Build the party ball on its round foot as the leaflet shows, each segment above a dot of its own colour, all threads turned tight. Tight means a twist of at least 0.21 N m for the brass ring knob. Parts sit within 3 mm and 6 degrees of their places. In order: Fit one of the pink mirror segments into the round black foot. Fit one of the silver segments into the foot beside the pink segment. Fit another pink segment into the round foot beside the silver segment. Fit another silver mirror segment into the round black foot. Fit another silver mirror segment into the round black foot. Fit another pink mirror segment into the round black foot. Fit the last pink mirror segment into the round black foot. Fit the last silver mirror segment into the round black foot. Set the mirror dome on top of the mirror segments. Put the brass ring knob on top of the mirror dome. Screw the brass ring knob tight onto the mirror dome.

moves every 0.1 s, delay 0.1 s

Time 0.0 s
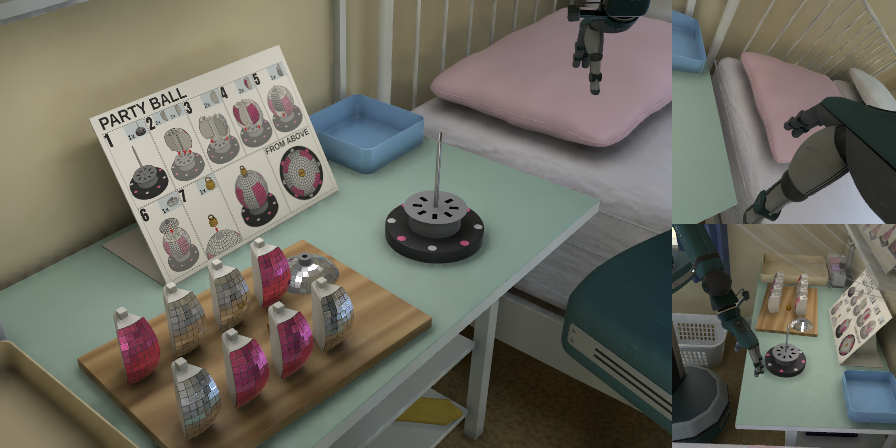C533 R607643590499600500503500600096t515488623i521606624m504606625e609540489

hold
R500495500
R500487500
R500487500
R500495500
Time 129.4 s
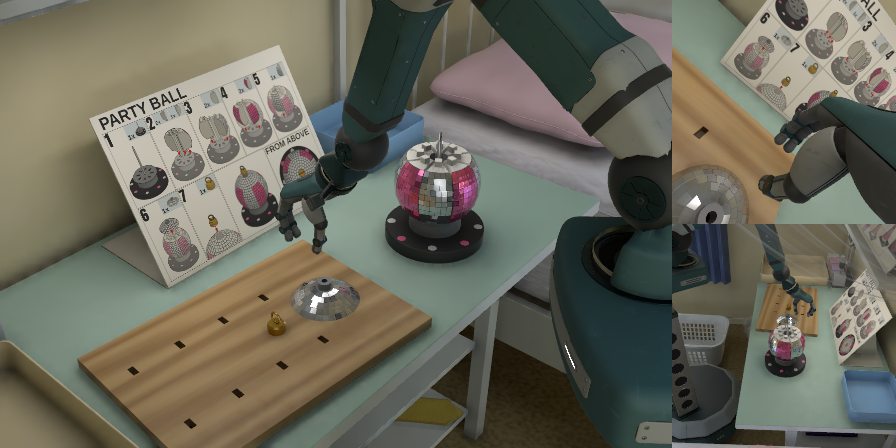C533 R484686529500600500430500572041t515519624i524575625m507575625e534554483

R505500491500499500500
R511500480500498500500
R516500468500497500500
R518502463500497500500
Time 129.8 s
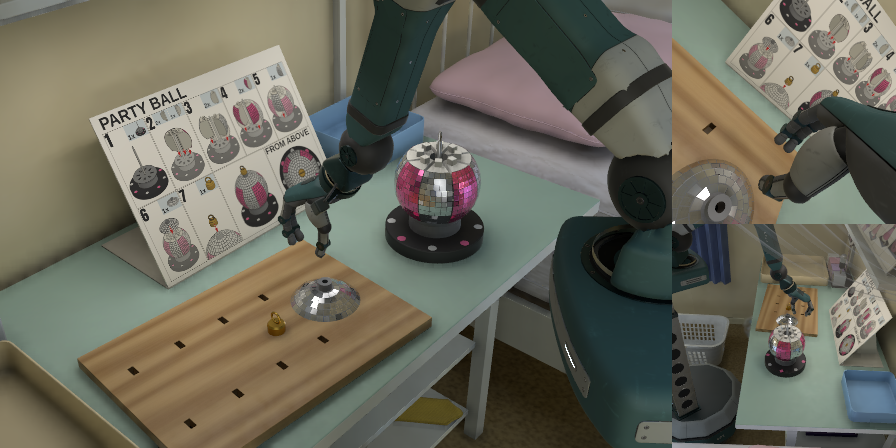C533 R486686525500600500429500571041t515519624i524575625m507575625e534553482

R515507470
R510512480500499500500
R504514490
R501514496
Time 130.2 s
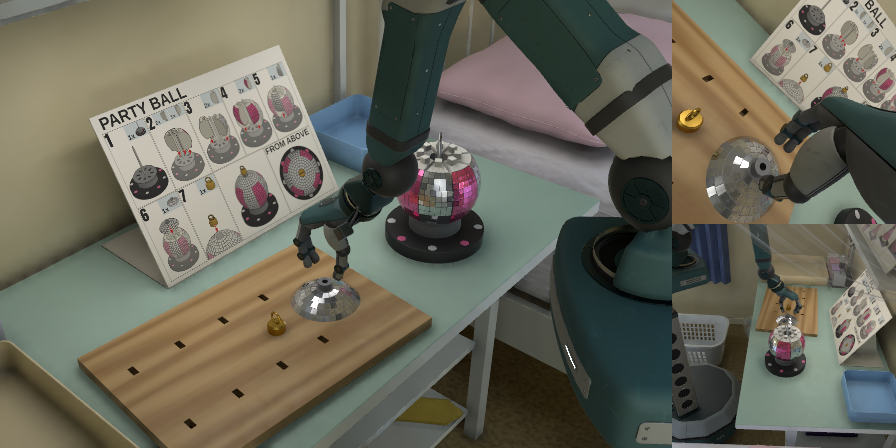C533 R493689512500600500427499569041t515519624i524575625m507575625e533551479

R500513499
R500511500
R499506500500500500500
hold
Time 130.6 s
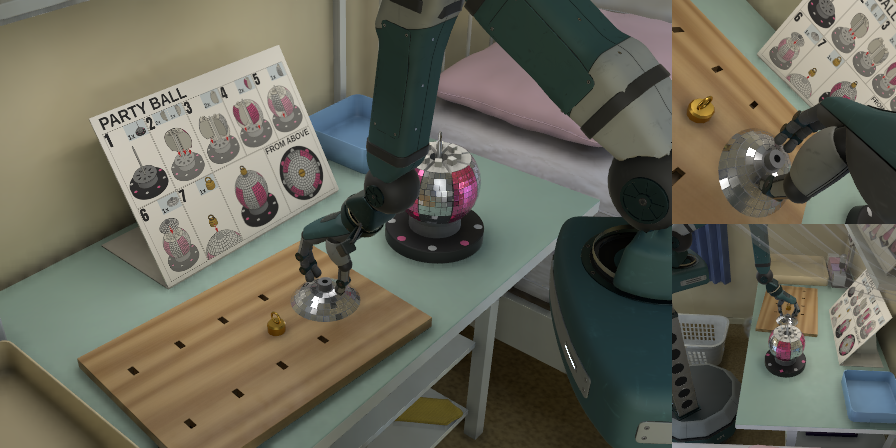C533 R493694512500600500427500568041t515519624i524575625m507575625e531556481

R500500500
hold
Rt500505500i500495500m500494500
Rt500512500i500489500m500488500
Ri500489500m500488500
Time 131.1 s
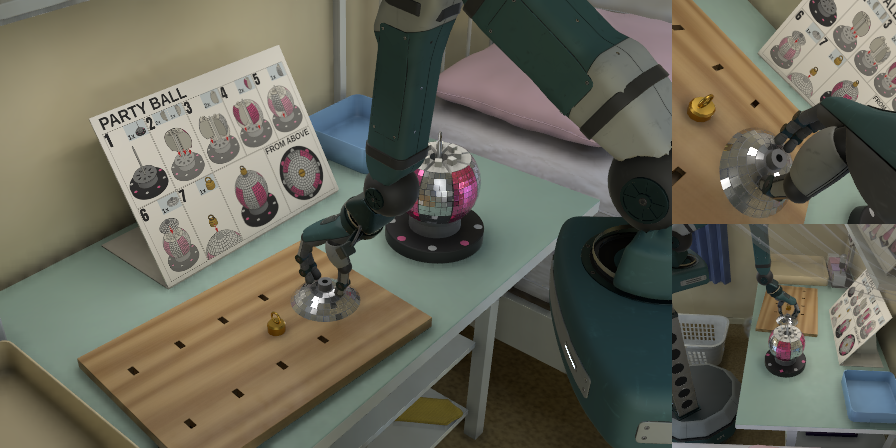C533 R493695512500600500427500568040t516519624i524574625m507574625e530556482

Rt500510500i500490500m500493500
Rt500502500i500495500m500495500
Rt500502499i500499499m500498499
Rt501511496i499496498m499494497
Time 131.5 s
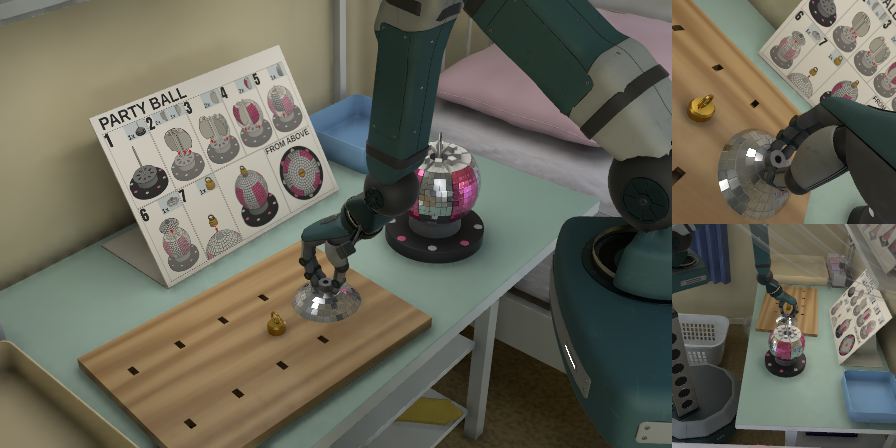C533 R493694512500600500427500568018t515529624i524562625m507564625e531556482

Rt502521493i498492497m499491496
R500499500t502522492i498490497m499490496
R500495500t502522492i498489496
R500489500i499488496m500490496
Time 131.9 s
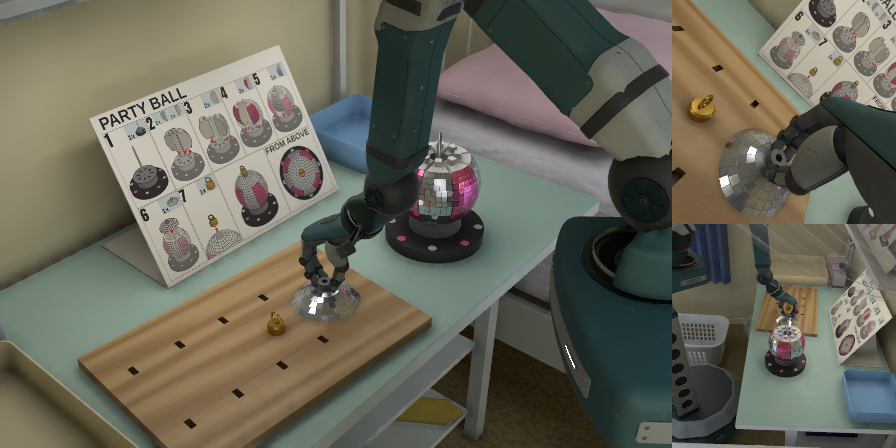C533 R493694511500600500427500568013t516533623i523562625m506560624e531556482

R501479501i499487496
R503470503500501500500
R510462510500503500500
R518457519500506500500t501514496i498491497m500494498
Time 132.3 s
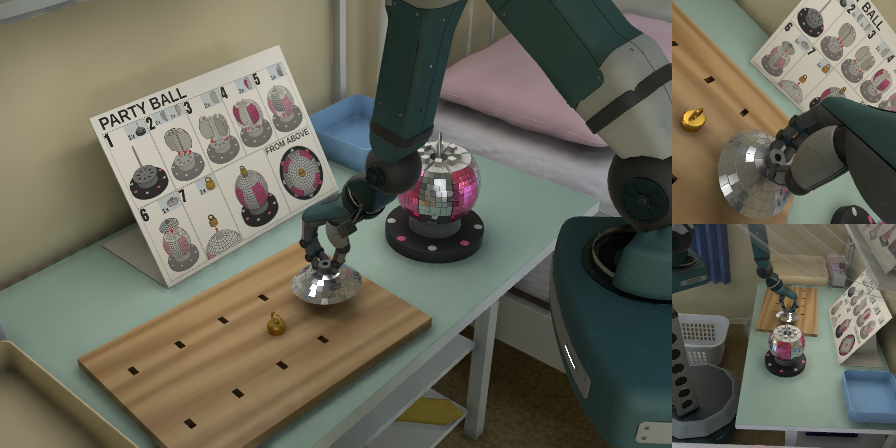C533 R494684512500600500428500569012t516533623i524561625m506559624e535549478

R524455526500508499500t501515495
R527454529500509499500t501518494i498489496m499493497
R528454530500510500500t502520493m499492497
R529455531500510500500t502521492i498488495m499491496
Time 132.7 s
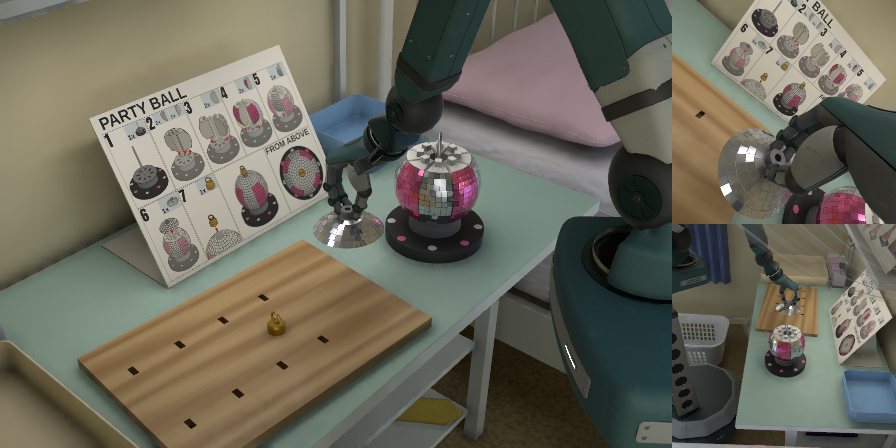C533 R504665523500600500436500577013t515533623i524561625m506559624e549536472

R531458533500510499500t502522492i497486495m500490496
R532462534500510499500
R534470536500511499500
R535479537500511500500
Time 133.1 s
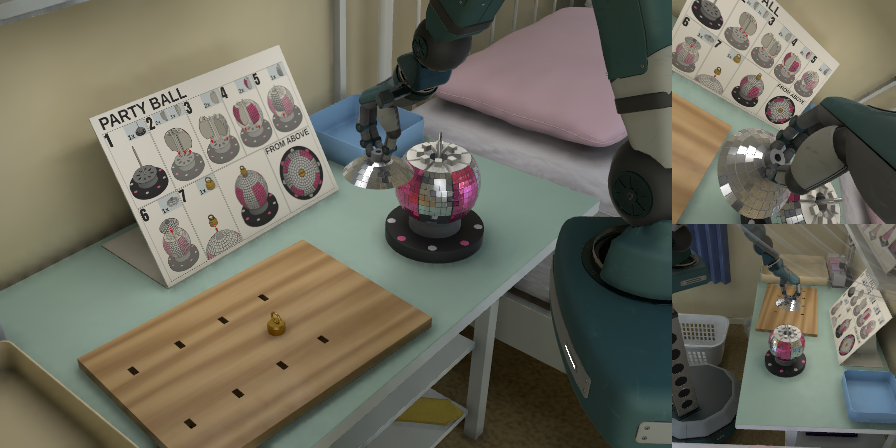C533 R516648536500600500449500586012t515533623i524561625m506558624e562528465

R536488538500511500500t502520493i498487496m500492497
R536495537500510499500t502518494i498488496m500493497
R535499537500510499500t501517494
R533501535500509500500t501516495i498489496m499494497
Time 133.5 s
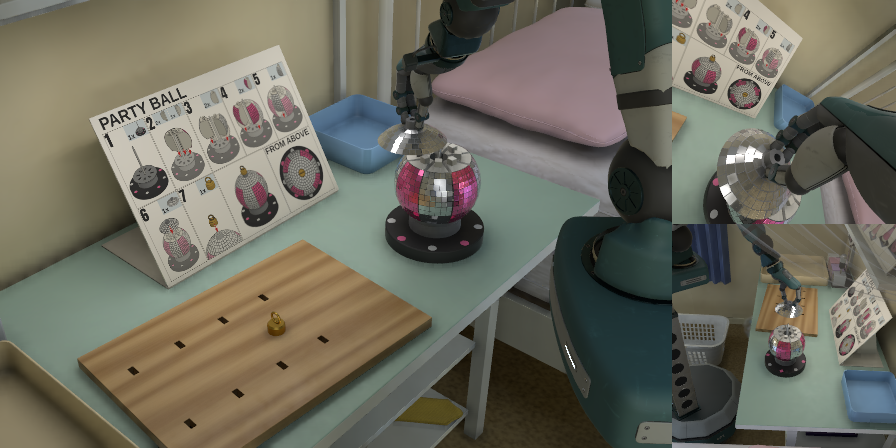C533 R530643551500600500463501593012t515532623i524561625m506558624e567528467

R528502529501508500500t501515496i498490497m499495498
R522502521501505500500t501514496
R513500511501503500500i498491497
Rt501508498i499493498m501498500
